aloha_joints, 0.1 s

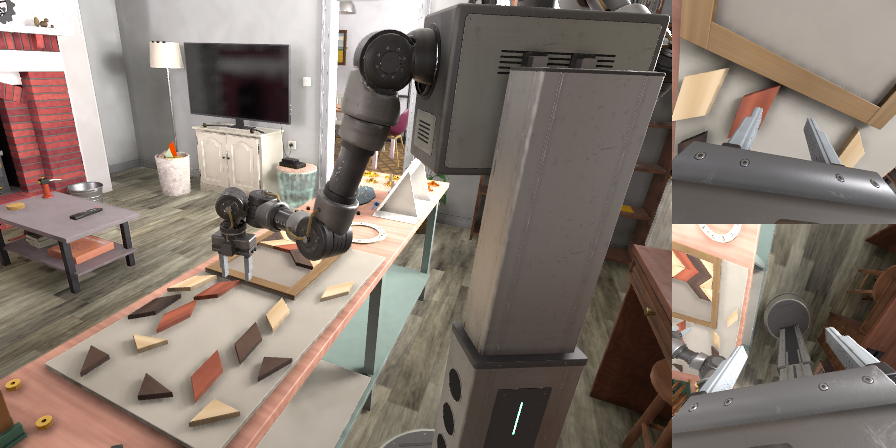R joints 128 6 -85 127 -71 35 -141, 315 -26 550, 0 0 -100, 0 -100 0, 110. L joints 2 12 40 88 49 -101 -109, 285 587 67, 0 0 -100, -34 -94 0, 59. Torso joints 902. Base. Camera -700 415 621, 92 -9 -38, -9 -100 4
[0.034, 0.212, 0.695, 1.534, 0.862, -1.763, -1.908, 0.54, 2.241, 0.102, -1.477, 2.216, -1.243, 0.614, -2.461, 1.00, 0.902, 0.000, 0.000, 0.000]

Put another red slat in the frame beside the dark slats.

[0.055, 0.235, 0.946, 1.457, 0.707, -1.710, -2.184, 0.54, 2.241, 0.102, -1.477, 2.215, -1.244, 0.614, -2.462, 1.00, 0.902, 0.000, 0.000, 0.000]
